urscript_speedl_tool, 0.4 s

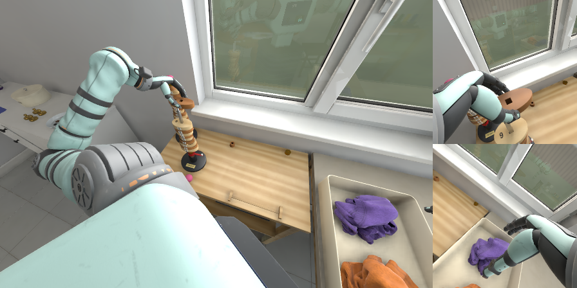R 467 375 48, -19 98 8, 35 0 94, 77, tips 12 -5 105, 18 84 105, 4 84 105. L -137 291 436, 49 86 -16, -31 0 -95, 36, tips 12 -15 105, 17 -63 106, 3 -63 105. Base. Head 51 49. Camera 679, -3 78 63, 100 4 0

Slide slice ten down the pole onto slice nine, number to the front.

speedl(in_tool([0.001, -0.001, 0.000, 0.00, 0.00, 0.00]), a=5) # right
rq_move(12) # right
set_thumb([0.000, 0.000, 0.000]) # right
set_index([0.000, 0.000, 0.000]) # right
set_middle([0.000, 0.000, 0.000]) # right
speedl(in_tool([-0.039, 0.019, -0.013, 0.00, -0.02, 0.00]), a=5) # left
rq_move(187) # left
set_thumb([0.000, 0.000, 0.000]) # left
set_index([0.000, 0.000, 0.000]) # left
set_middle([0.000, 0.000, 0.000]) # left
set_base([0.000, 0.000, 0.000])
set_head([0.00, 0.00])
